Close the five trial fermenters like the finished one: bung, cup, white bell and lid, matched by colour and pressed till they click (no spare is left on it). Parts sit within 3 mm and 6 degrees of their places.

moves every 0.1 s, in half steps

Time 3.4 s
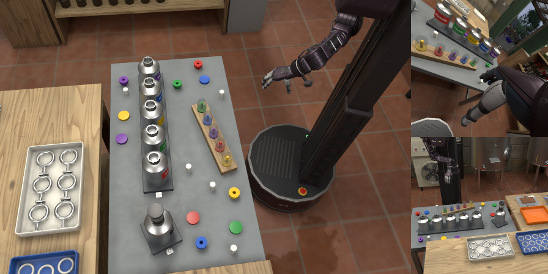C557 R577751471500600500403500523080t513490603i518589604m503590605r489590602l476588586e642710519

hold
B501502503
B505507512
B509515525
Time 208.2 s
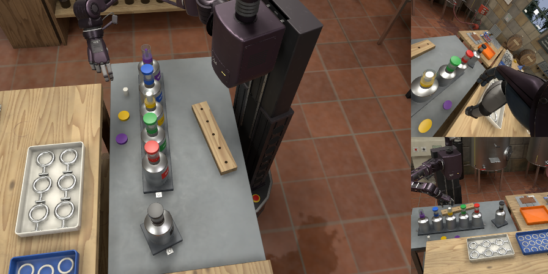C557 R423716458500600499529499404056t513505605i520574605m505574605r492534555l482533550e447681536

R499518545
R498542567
R497564579502500499500
R497578579
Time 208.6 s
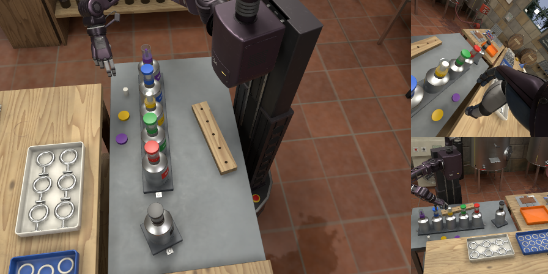C557 R422727472500600500529500404056t513505605i520574605m505574605r492534555l482533550e453683544

R496584572
R497586565
R496590563
R497594561
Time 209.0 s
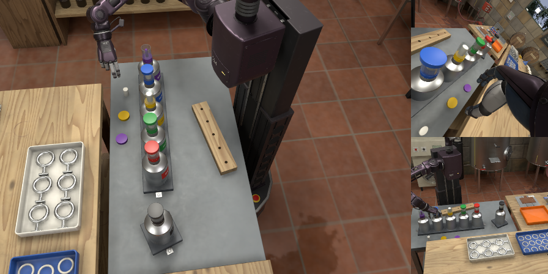C557 R421745486501600500529500404056t513505605i520574605m505574605r492534555l482533550e459685549

R496596559
R498596554
R499600551
R497600546e497530488
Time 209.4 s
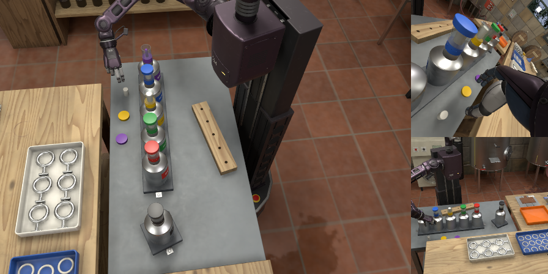C557 R420766498501600500529500404056t513505605i520574605m505574605r492534555l482533550e460690550

R497600541e491536480
R498594534e489540476
R501582526
R500560513
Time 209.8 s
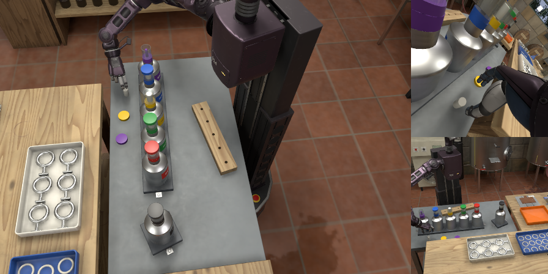C557 R420784505501600500529500404056t513505605i520574605m505574605r492534555l482533550e458698545

R501540506
R502520499
R502506499
hold
hold
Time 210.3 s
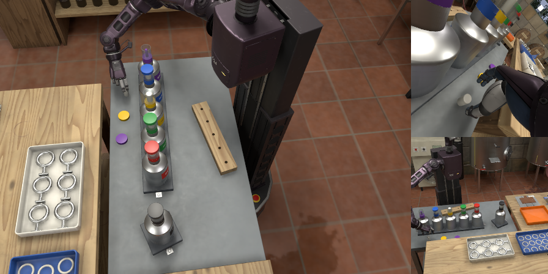C557 R420788505500600500529500404056t513505605i520574605m505574605r492534555l482533550e457702543

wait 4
R499498498
hold
hold
hold
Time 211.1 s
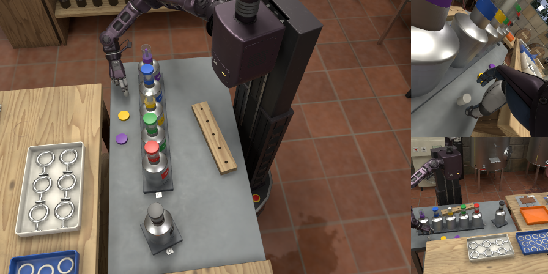C557 R419788505500600500529500404056t513505605i520574605m505574605r492534555l482533550e457702543

R502524499t500504500i500494500m500495500
R502548499
R503550497t500504500i500494500m500495500
R503538497t500504500i500495500m500495500
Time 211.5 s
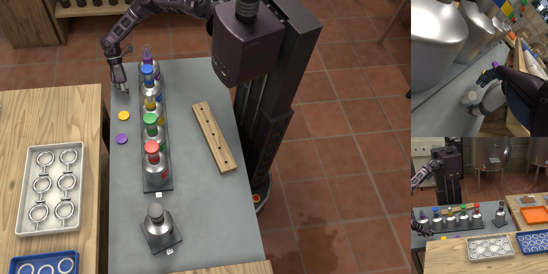C557 R419795505501600500529500404047t513508605i520568605m505569605r492534555l482533550e457707539

R502520499t500504500i500495500m500495500
R502508499499502503500t500504500i500495500m500495500
R502500499t500504500i500495500m500495500
R502498499500500500500t500504500i500495500m500495500
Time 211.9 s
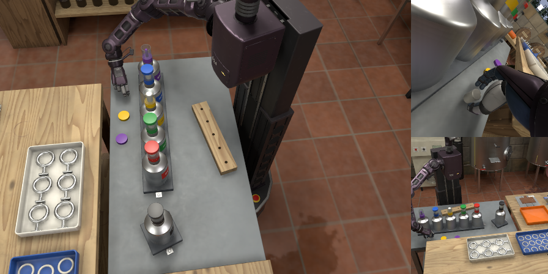C557 R419798505500600500528500404037t513513605i520562605m505563605r492534555l482533550e457710538

Rt500504500i500496500m500495500
Rt500505500i500496500m500495500
Rt500505500i500496500m500495500
Rt500505500i500496500m500495500
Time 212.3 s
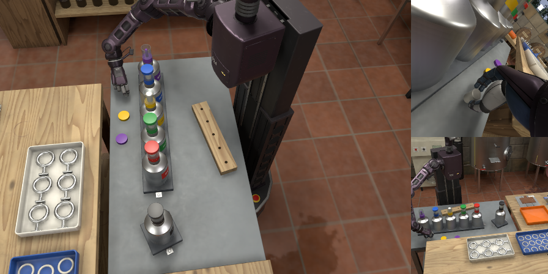C557 R419798505500600500528500404026t513518605i520557605m505557605r492534555l482533550e457710537

Rt500505500i500496500m500495500
Rt500505500i500495500m500495500
Rt500505500i500495500m500494500
Rt500502500i500499500m500499500
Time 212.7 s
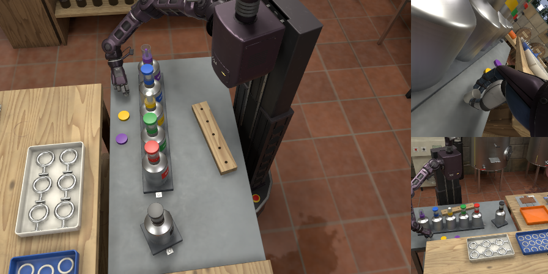C557 R419798505500600500528500404018t513521605i520552606m505552606r492534555l482533550e457710537

Rt500507498i499499499m500498498r500500499
Rt501512496i499497498m500496497r500500497l500500498
Rt501513496i499495498m500494497
R502486499i499494498
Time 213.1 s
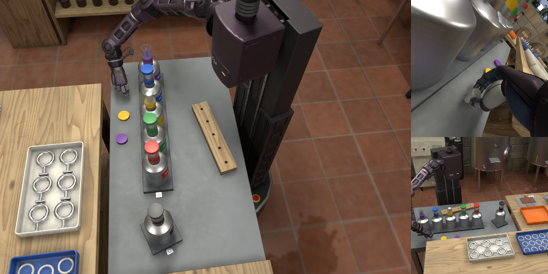C557 R419798505500600500528500404016t513524604i520553605m506552605r492534553l482533548e457710537

R502466499i499493498r500500498l501500498
R500438500r500500498
R499414503r500500498l501500498
R501400506e514430544
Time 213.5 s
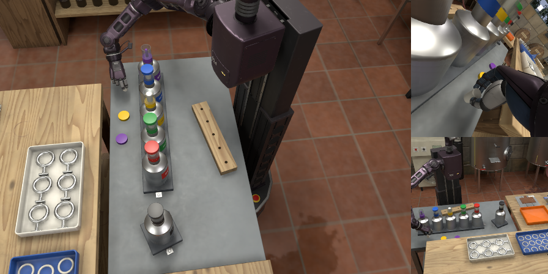C557 R419787505500600500528500404016t513524604i520552605m506552605r492534551l483533546e458702544

R503394507r500500498l500500498e515430542
R507396510
R511398510
R517400514m499494498r499501498l500501499
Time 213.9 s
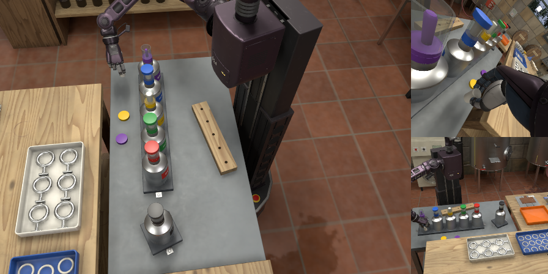C557 R420766508500600500528500404016t513523604i520552605m506552605r492533549l483533544e463688552

R525400515
R534404517
R544410519
R556418520r500501499l500501499
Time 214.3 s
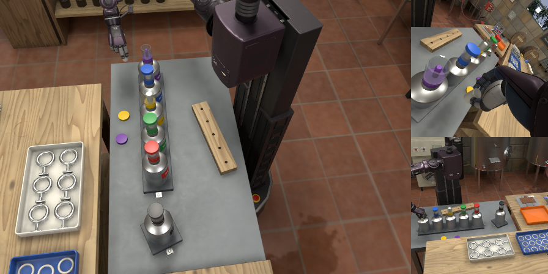C557 R427746512500600500528500404016t513523604i520552605m505551605r491534548l482534544e472677560

R566426523
R574444523
R575464520
R562484515
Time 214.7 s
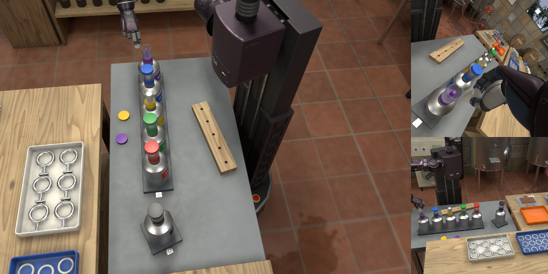C557 R441734517499600500528500404016t513523604i520552605m505551605r492535547l482535543e487667566

R544500508
R524506504
R509506500
hold
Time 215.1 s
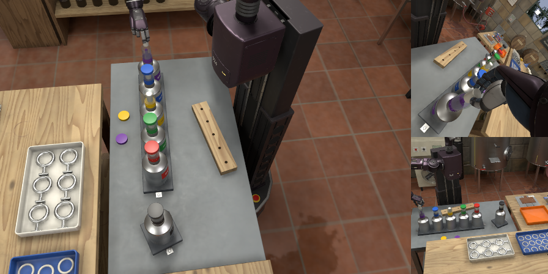C557 R447734518500600500528500404016t513523604i520552605m505551605r492535547l482535543e491664567

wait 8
R499500498
hold
Rt499511497r500501500
hold
